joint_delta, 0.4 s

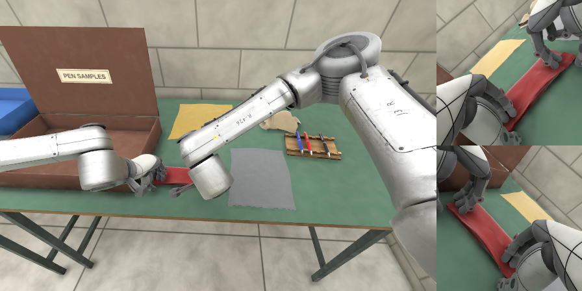R joints 94 33 -98 119 -135 79 -67, 505 -4 847, 7 -2 -100, 99 8 7, 25, tips 15 29 134, 25 71 135, 7 71 135, -11 44 72. L joints 64 65 -72 123 -136 55 -122, 533 146 846, 8 -1 -100, -89 45 -8, 25, tips 15 -30 135, 25 -71 135, 7 -71 135, -11 -72 131. Torso joints 667. Base. Camera 135 -9 1372, 72 -9 -69, -12 -99 0

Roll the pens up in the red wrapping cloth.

R492501498491503486493500t500500500m500500500r500500500 L501494494486515495490501t500500500i500500500m500500500r500500500 B500500500
